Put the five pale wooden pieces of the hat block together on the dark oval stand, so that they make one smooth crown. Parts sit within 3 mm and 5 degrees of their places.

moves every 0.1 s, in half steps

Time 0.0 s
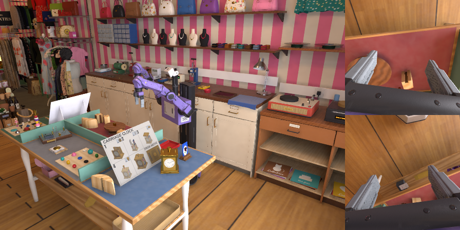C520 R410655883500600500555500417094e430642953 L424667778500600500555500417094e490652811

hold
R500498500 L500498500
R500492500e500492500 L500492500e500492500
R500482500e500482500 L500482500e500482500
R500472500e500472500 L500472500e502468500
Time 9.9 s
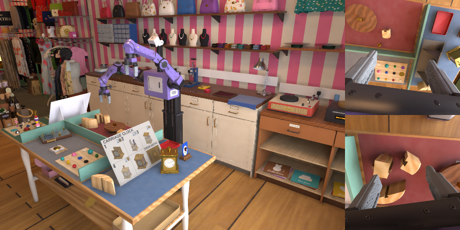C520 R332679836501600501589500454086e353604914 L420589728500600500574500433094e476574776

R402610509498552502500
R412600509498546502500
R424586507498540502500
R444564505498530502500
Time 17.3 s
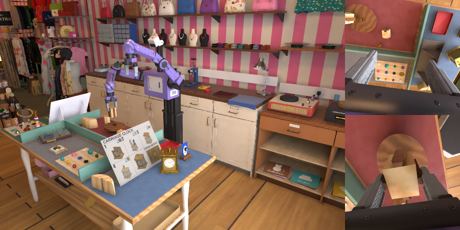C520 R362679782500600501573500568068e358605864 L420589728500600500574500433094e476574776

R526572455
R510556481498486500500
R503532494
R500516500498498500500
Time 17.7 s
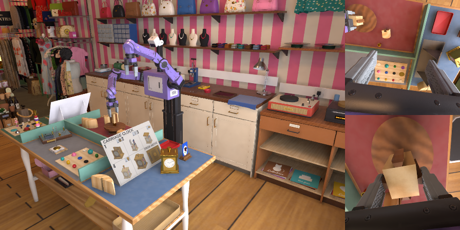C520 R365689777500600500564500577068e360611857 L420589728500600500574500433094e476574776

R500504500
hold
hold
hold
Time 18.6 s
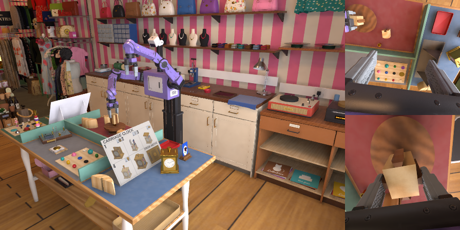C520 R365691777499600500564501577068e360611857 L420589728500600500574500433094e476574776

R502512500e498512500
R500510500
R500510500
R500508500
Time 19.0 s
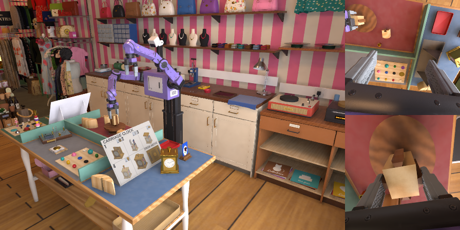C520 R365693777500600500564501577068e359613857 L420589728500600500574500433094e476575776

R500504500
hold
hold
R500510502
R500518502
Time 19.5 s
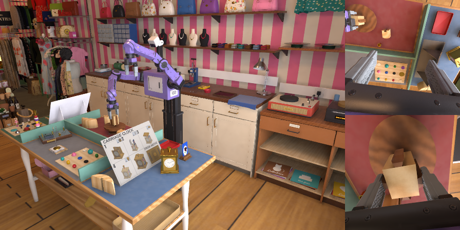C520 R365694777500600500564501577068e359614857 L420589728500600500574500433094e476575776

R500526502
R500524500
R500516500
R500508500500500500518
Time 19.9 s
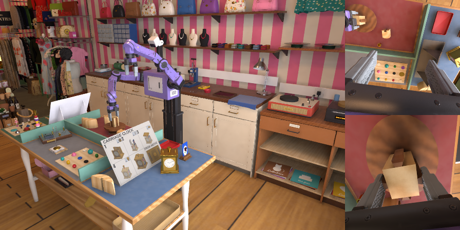C520 R365698777500600500564500577070e359615857 L420589728500600500574500433094e476575776

hold
hold
hold
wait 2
R500486500
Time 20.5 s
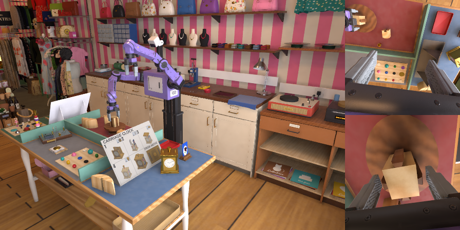C520 R365698777500600500564500577086e359616856 L420589728500600500574500433094e476575776

R500470502
R495440509500502500500e494472519
R488418521500506500500e489460531
R467414551500516500500e476452565
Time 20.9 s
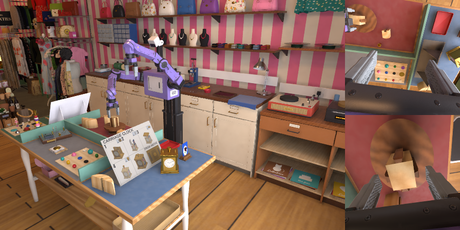C520 R364688779499600500565501576086e359612859 L420589728500600500574500433094e476574776

R446426586500524500497e467454592
R427458616500532500500e459468617
R418490633502536498500e460486626
R413514637502538498500e465502632
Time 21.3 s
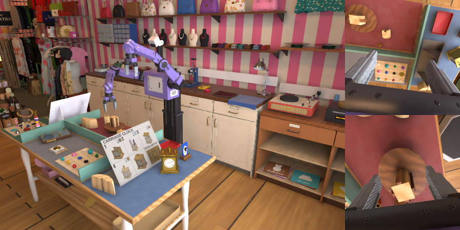C520 R353682796499600499577501564086e353606876 L420589728500600500574500433094e476574776

R413528639502540498500e472512627
R417540635502538500500e480524625
R422554628502536500497
R438572605502530500500
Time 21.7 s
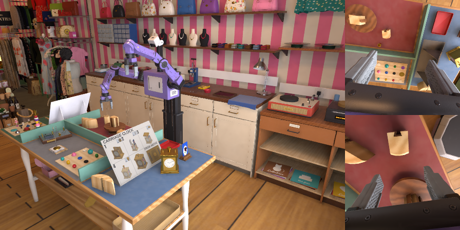C520 R341687815500600499587501548080e349609896 L420589728500600500574500433094e476574776

R453584577502522500500
R474578545
R488560519
R497536506
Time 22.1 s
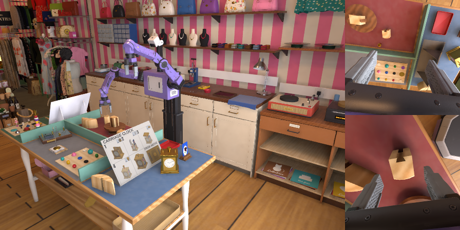C520 R335700825500600500592500540080e348614902 L420589728500600500574500433094e476574776

hold
hold
hold
hold
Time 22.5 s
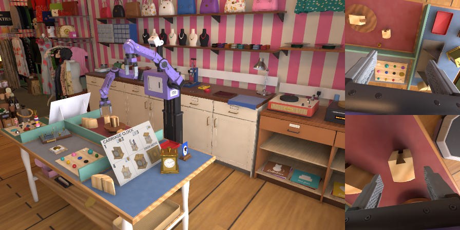C520 R335701825500600500592500540080e348614902 L420589728500600500574500433094e476574776

hold
R500506500
R500516500
R500530500
R500542498
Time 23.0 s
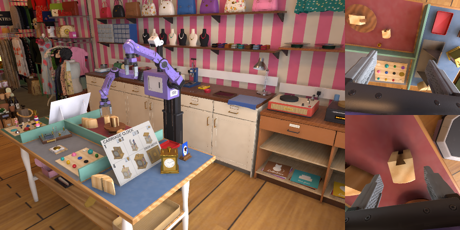C520 R335703825500600500592500540080e348615901 L420589728500600500574500433094e476574776

R500548498
R502546498e497522486
R502536498
R502526498
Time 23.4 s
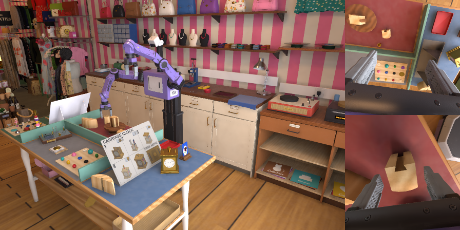C520 R335711825500600500592500540080e348618899 L420589728500600500574500433094e476574776

hold
R500506500
hold
hold
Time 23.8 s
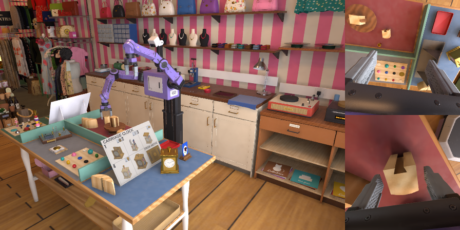C520 R335713825500600500592500540080e347619898 L420589728500600500574500433094e476575776

R500500500500500500460
R500500502500500500460
R500500502500500500460
R500500502500500500490
R500500500500500500490
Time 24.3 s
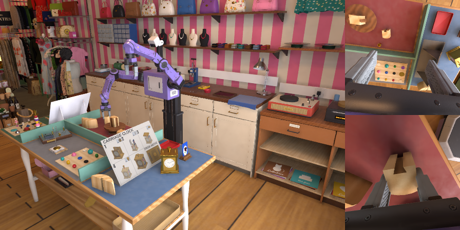C520 R335713825500600500592500540049e347619899 L420589728500600500574500433094e476575776

R500500500500500500490
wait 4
R500486500
R500468500
R500434500
R500402500
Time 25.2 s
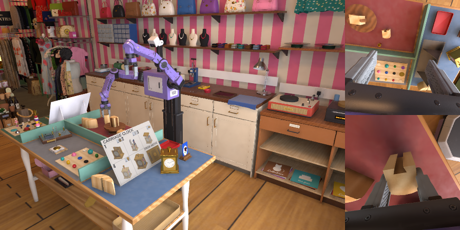C520 R335709825500600500592501540049e348617900 L420589728500600500574500433094e476575776

R502370500e509458531
R506348495e511454527
R516340478502496498500e511452509
R530348457502490498500e512444481
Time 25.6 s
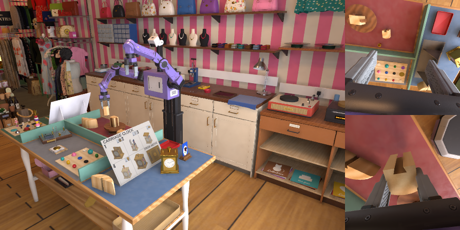C520 R336683824500600500591500541049e349610905 L420589728500600500574500433094e476574776

R555380424502482500500e512444441
R576414396500476500500e513450410
R592450374500470500500
R597472366500468500500
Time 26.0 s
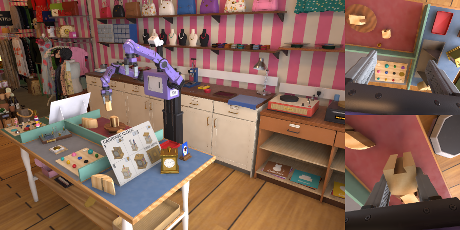C520 R347669807500600500585500552049e351601893 L420589728500600500574500433094e476574776

R601486364498468500500e529486367
R601492364498468500500e537496366
R603494361498468500500e547506365
R601498364498468500500e557512366
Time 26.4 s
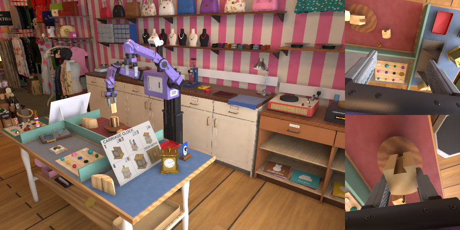C520 R363668785500600501574500567049e357599870 L420589728500600500574500433094e476574776

R594512374498470500500e560522378
R580526394498474500500e556530398
R555536428498482500500
R530536459
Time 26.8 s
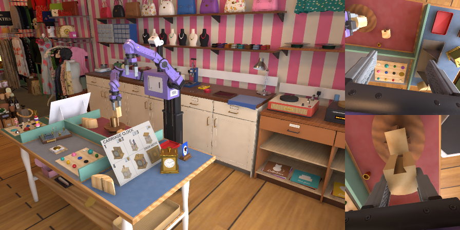C520 R376672769500600501564500577049e366603852 L420589727500600500574500433094e476574776

R511526485
R502516496498498500500
R498504500
hold
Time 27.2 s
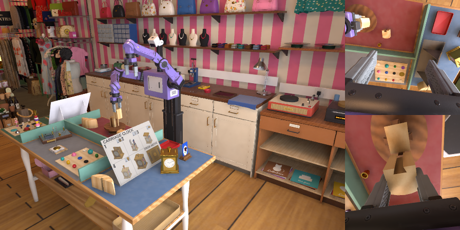C520 R376675768500600500563500577049e367605850 L420589728500600500574500433094e476574776

hold
hold
R500500500
R500504500
R500508500
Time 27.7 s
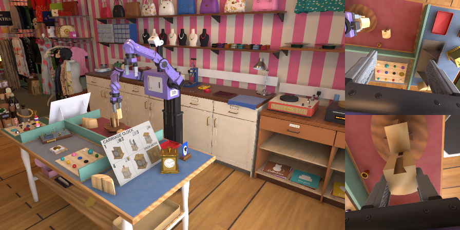C520 R376675767500600500563500577049e367605850 L420589728500600500574500433094e476574776

R500510500
R500510500
R500510500
R500512500
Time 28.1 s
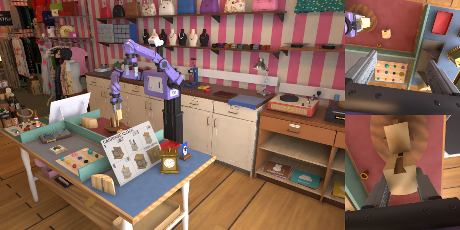C520 R376676767500600500563500577049e367606849 L420589728500600500574500433094e476574776

R500510502
R500508502
hold
R500502500
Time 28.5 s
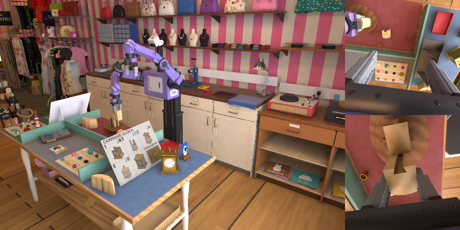C520 R376678767500600500563500577049e367607849 L420589728500600500574500433094e476574776

hold
hold
hold
R500508500
R500518500
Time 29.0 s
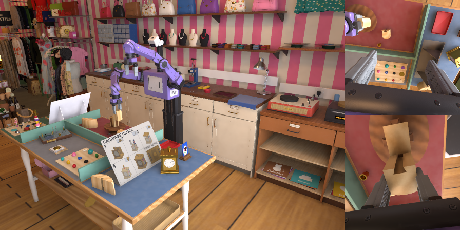C520 R376679767500600500563500577049e367607849 L420589728500600500574500433094e476574776

R500538500
R500550500
R502562502e495534494
R502564502
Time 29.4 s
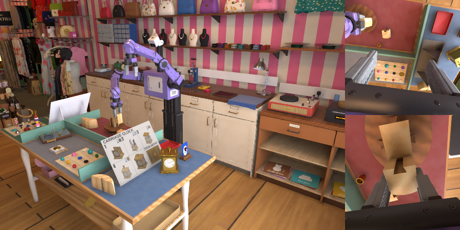C520 R376686767500600500563500577049e367610848 L420589728500600500574500433094e476574776

R502562500
R500556500
R500544500
R500530500
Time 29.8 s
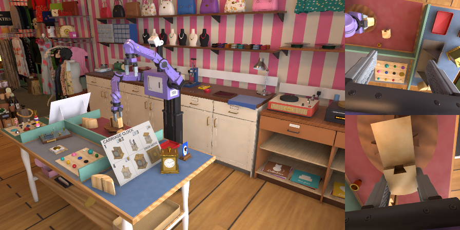C520 R376696767500600500563500577049e367615847 L420589728500600500574500433094e476574776

R500516502
R500508502500502500519
hold
hold
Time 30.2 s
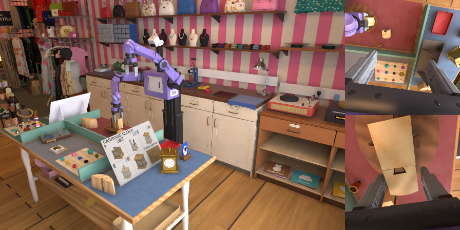C520 R376698768500600500564500577068e367616847 L420589728500600500574500433094e476574776

hold
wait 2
R500486500
R500468500498498500500
R500436500498492500500e495472511
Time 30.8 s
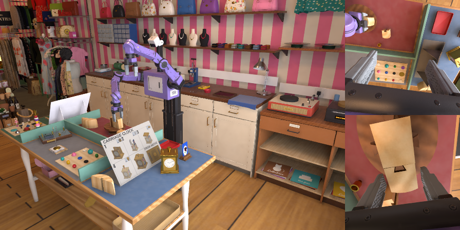C520 R376695767500600499564501577068e367615847 L420589728500600500574500433094e476574776

R500412500500480500506e495466515
R498410496500456500500e497474510
R495430494502434500504e499488506
R493466493502422500500e498510500
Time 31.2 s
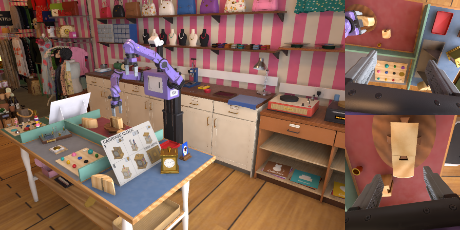C520 R376682767500600499543501590078e366611849 L420589728500600500574500433094e476574776

R493494495502426500500
R496510496502442500500
R498510496500460500500
R500506498500476500500
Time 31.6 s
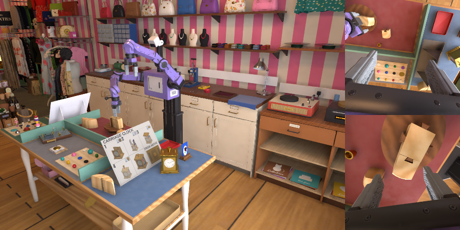C520 R375683766500600500512500599078e366614849 L420589728500600500574500433094e476574776

R500502500
hold
hold
hold
B503500505
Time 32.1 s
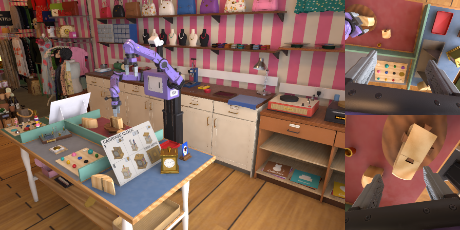C520 R375683766500600500508500600078e366614849 L420589728500600500574500433094e476574776

R500500500 B510500519
L502500498 B519501537
R503502492 L503504490 B527501549
B530501550
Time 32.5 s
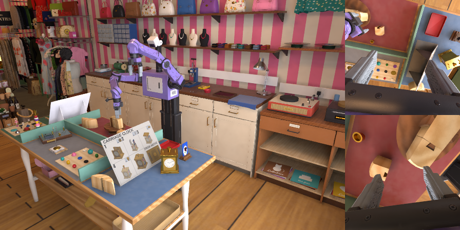C520 R382682751500600500498500600078e364614832 L431589718500600499581500441094e481574772

B527501543
B519500532
R499496508 B509500513
R497494512 L498492516
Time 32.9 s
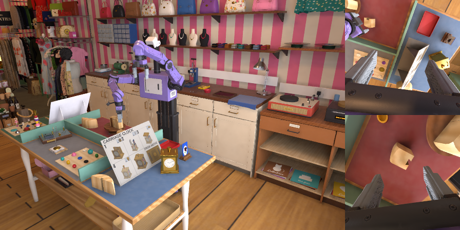C520 R389683734500600501488499599078e363614814 L441590705500600501586500449094e485574766

hold
hold
hold
hold
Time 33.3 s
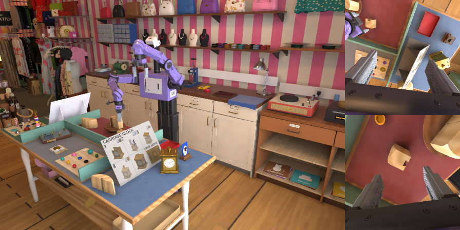C520 R388683736500600500489500599078e363614815 L440589708500600500586500449094e485574766

L502500498
hold
hold
hold
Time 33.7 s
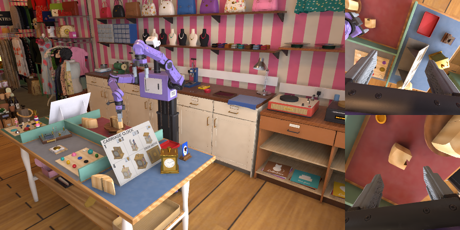C520 R389683736500600500488500599078e363614815 L440589707500600500586500449094e485574766

hold
hold
R500504500500494500500
R500508500500486500500
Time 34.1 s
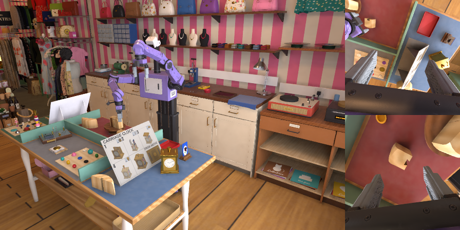C520 R389683736500600500488500599078e363614815 L440589707500600500586500449094e485575766

R498520498500472500500
R497530494500456500500
R497544492500440500500
R497552492500426500500
